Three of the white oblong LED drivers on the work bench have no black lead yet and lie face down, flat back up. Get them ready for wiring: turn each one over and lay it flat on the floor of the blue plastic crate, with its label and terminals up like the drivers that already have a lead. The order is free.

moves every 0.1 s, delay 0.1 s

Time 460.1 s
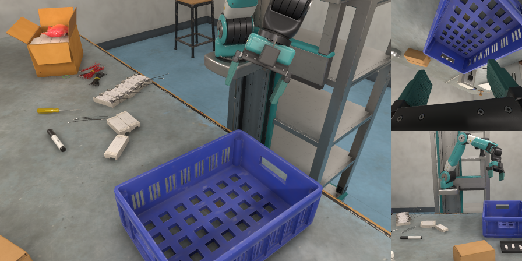C536 R528582399463590475592532478094e543511482

hold
R495503499501499500500
R487507498502497501497
R478513497502496501500
R470517496503494501500
R463522496504493501500
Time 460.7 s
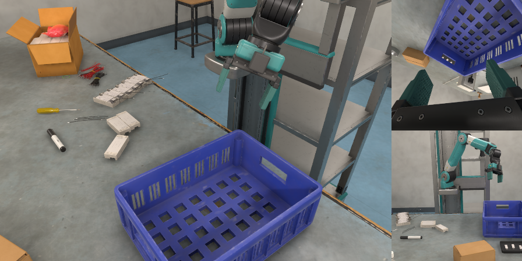C536 R522586398464590475593533483091e541512481

R457525498505492500495
R455527501504492499500
R454528503504493499500
R456527506503494499500
R455528509502494498495
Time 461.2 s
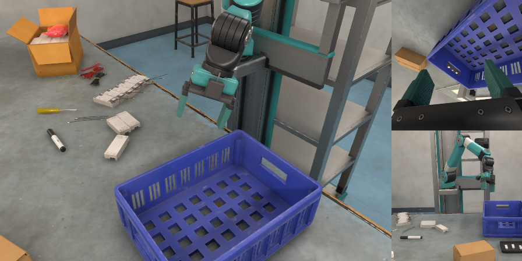C536 R496602398468592478594533500086e528516474

R456527512501495497500
R458527514501496497500
R458528517500497496500
R459528519499498495495
R460527522498499495500
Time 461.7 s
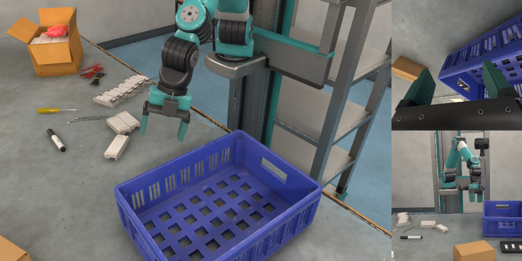C536 R473617407476594477596526507076e512520472

R462526524497500495497
R463526526496501495500
R463527529495502494497
R467524530494504494500
R467523533493506493497
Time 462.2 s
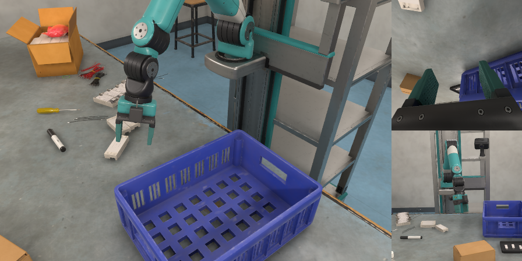C536 R454631421485594470599517502070e494526477

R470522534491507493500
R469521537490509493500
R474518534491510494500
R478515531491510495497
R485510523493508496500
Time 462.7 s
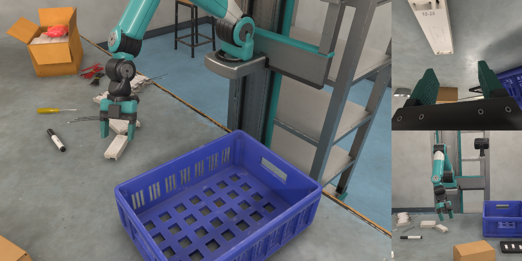C536 R439641439490589457599504485064e477532488

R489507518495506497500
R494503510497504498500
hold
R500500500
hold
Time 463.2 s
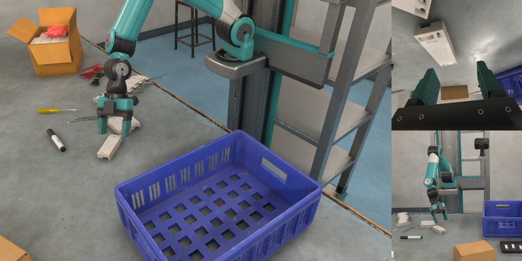C536 R436643444490588453598500478064e473533492

hold
R498500500
R491500501500499501500
R483500502499499501500
R477500503499499500500
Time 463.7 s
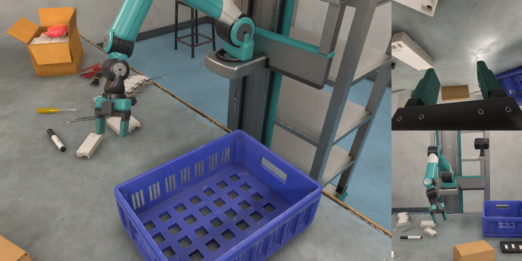C536 R433643444490587452598500479064e472535493

R473499503499499500500
R477500503
R482500503500499500500
R491500501
hold
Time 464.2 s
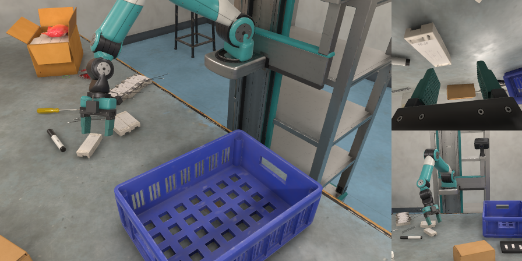C536 R422643446491587452598500481064e467539496

hold
R500500500
R499500501
R494501507
R489502514501499500500
R484507520
R483514521502499500500
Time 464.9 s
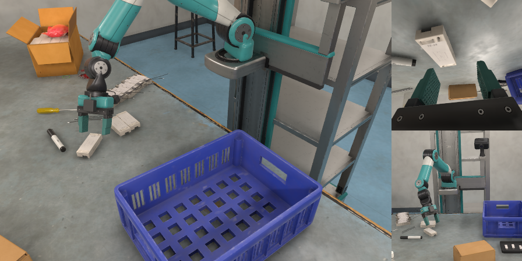C536 R419643450491587452598500482064e465541499

R489522513
R496525505
R500523501
R500515500
R500508500
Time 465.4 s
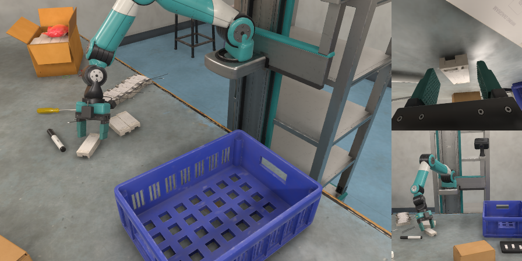C536 R415655454491588453598500482064e460549499

hold
hold
R500500500500500500460
R500500500500500500460
R500500500500500500460
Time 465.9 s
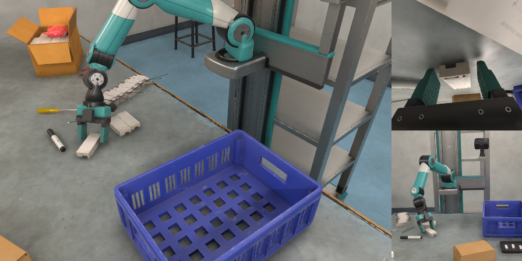C536 R415656454491588453598501482047e459550499

R500500500500500500460
hold
hold
R501488500
R502476500501500500500
R504464500502499502500
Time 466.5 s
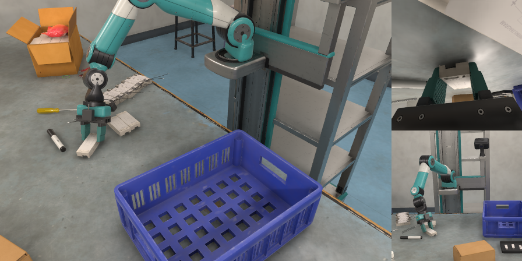C536 R415653454491588454598501482040e461546500

R508460501504498503500
R515461504507496506500
R522469506511494509500
R525482506513493510500
R526493506514492511500
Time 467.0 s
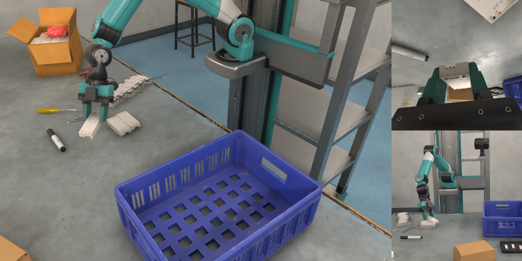C536 R423634456484592464599513490040e476528498

R526499506514492510500
R526500506514492510500
R526501506515492510500
R525501507515493509500
R525500506515493508500
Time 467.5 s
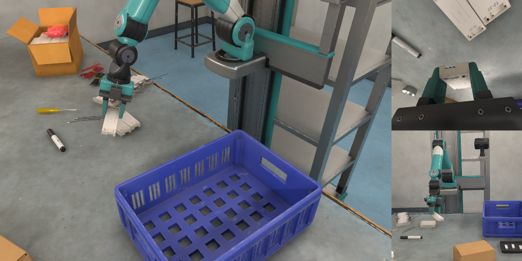C536 R436634460470594485594531511040e488521490

R524500506515493508500
R524500506516492508500
R525500506516492508500
R525500506516493507500
R525500506516493506500
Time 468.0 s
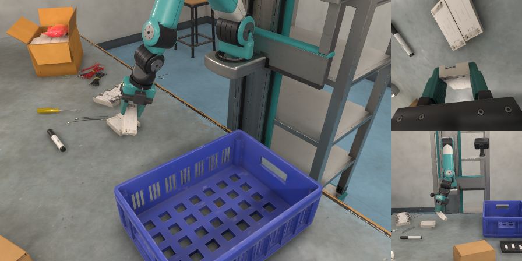C536 R449634463457590507586539533040e500520480

R525500506517494506500
R524500506517494506500
R525500506517494505500
R526500506517494505500
R526501506517494505500
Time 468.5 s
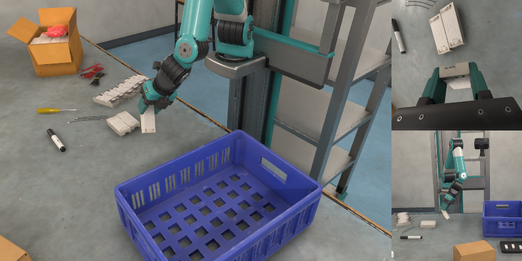C536 R463634466446580527577533555040e511524468

R527501506517494504500
R527501507518495504500
R528502506518495504500
R529503506518496503500
R529503506517496503500
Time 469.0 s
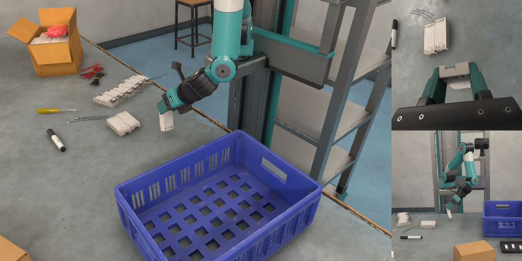C536 R478634470437563545568518571040e527533456

R527503506516497502500
R525503505514498502500
R519503504510499501500
R514503503507499501500
R507502502504499500500
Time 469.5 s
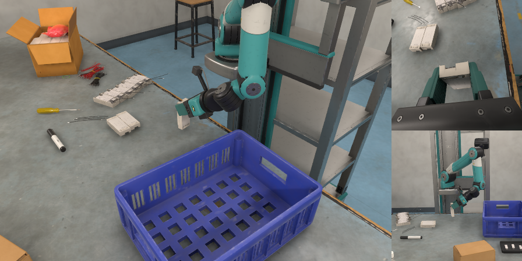C536 R490636472432549555564502577040e539541450

hold
hold
hold
R500505500
R501509500
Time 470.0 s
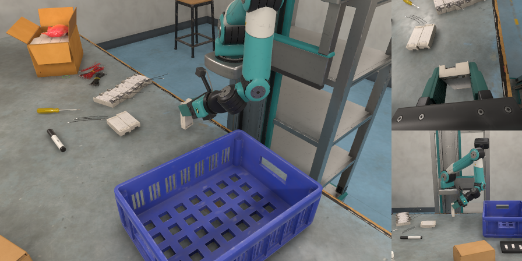C536 R491637473432547556564500577040e540542449

R500510500
R500508500
hold
R501502500500500500524
hold
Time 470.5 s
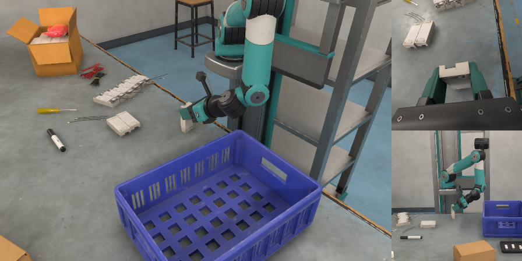C536 R491640473432547556564501577041e540545448

R500502500
hold
R500500500500500499500
R500500500498500497500
R499500500495500493500
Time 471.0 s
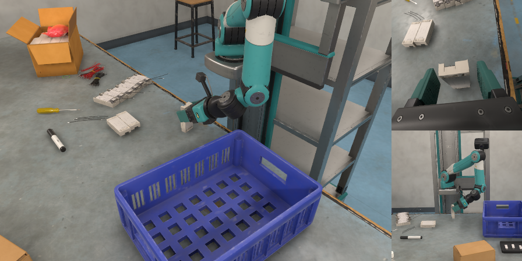C536 R492640473433549556564500577064e539545448

R499500500491500490500
R500500501490500488500
R500501501489500487500
R500501500488500486500
R500500500488500485500
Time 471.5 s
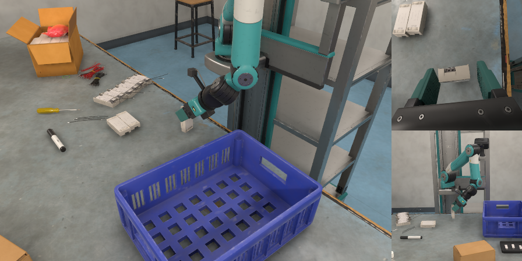C536 R491641473446571544564501577064e530531457

R500500500488500485500
R499501500488500485500
R500501500488500485500
R500501500488500485500
R500500500488500486500
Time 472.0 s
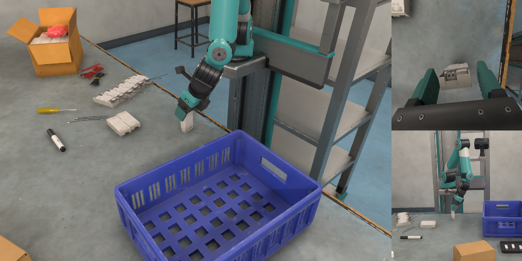C536 R491641473466590528564500577064e520522468

R500500500488501486500
R501500500488500485500
R500500500488500485500
R500500500488500485500
R500500500488500485500
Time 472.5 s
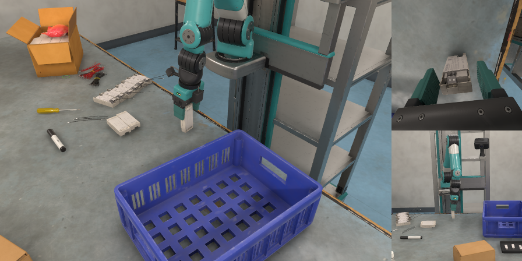C536 R491641473491599507564500577064e508516481

R501500500488500485500
R501500500488500485500
R500500499488500486500
R500499499487500485500
R500499500488500485500
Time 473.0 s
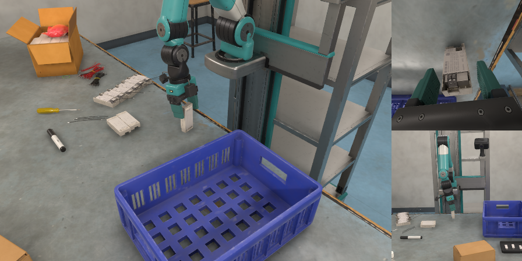C536 R492641472521596483564500577064e491517494

R500500500488500485500
R500500500488500485500
R500500500488500485500
R500499500488500485500
R500499500488500486500
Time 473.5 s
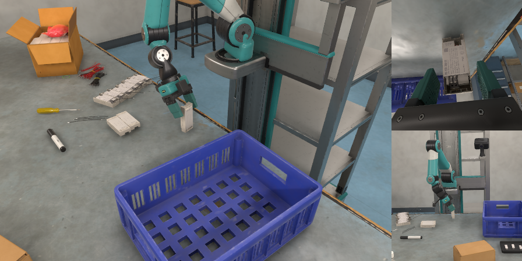C536 R492641472546581463564500577064e476526504

R500499501488501486500
R500499501488500485500
R500499500488500486500
R500500500489500487500
R500500501491500489500
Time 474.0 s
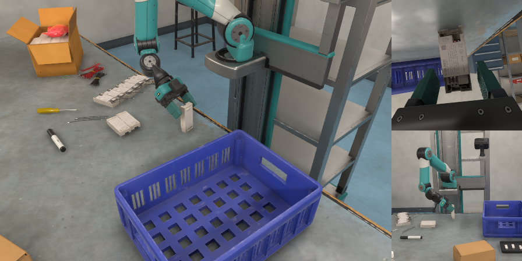C536 R492640472562560448564500577064e465536511

R499500501493500491500
R499499500495500494500
R500500500497500497500
hold
hold
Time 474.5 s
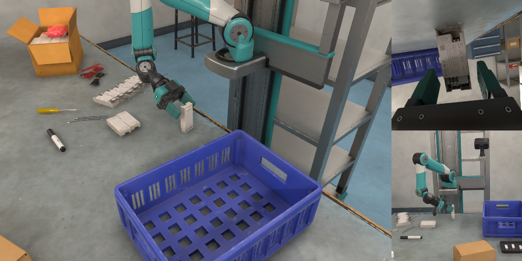C536 R491640473568546443564500577064e458546516

hold
R500500500500500500460
R500498499500500500460
R501490495499499502460
R502480491497497504460
R503474485494495507500
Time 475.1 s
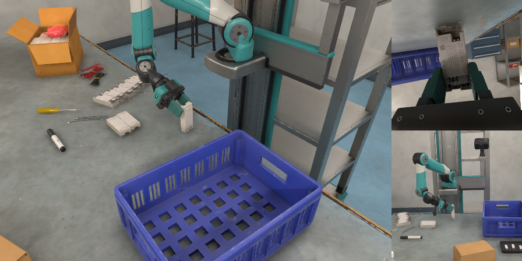C536 R492637471568547444563503578040e460542514

R503473481492494510500
R504474477491493512500
R504475476490492513500
R504476475490491514500
R504477474490490514500
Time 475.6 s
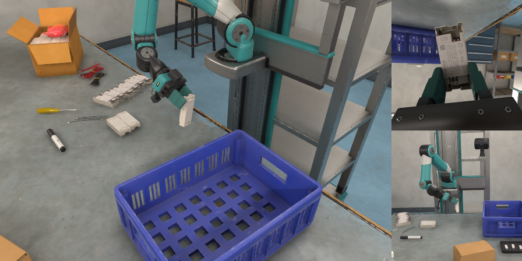C536 R493624460565552445549527583040e473528506

R504482475490491513500
R504484475490491513500
R504487476490490513500
R504488476490489513500
R503491476491490513500
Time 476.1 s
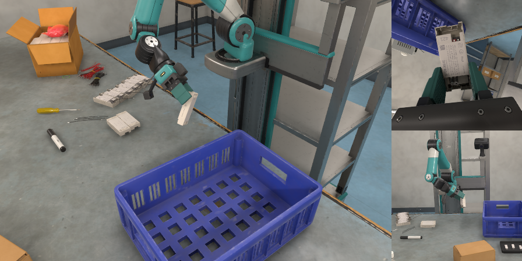C536 R496615447561558447524551583040e483521499

R504492476491490513500
R504493476491490513500
R504494476491489513500
R504495476492489513500
R503496476492489513500
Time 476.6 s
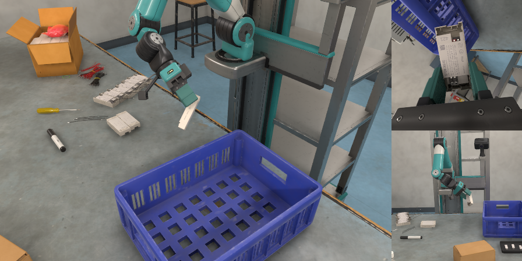C536 R498611434557564448494566575040e490519492

R503496477492489512500
R504497477492488513500
R504498477492488513500
R504498477492488513500
R503499477492488512500
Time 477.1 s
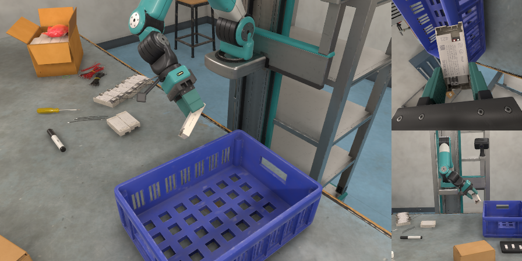C536 R499610422552570450463571560040e495519486

R504499477493488512500
R503500477493488512500
R504500477493487512500
R503501477493487512500
R504501477493487512500
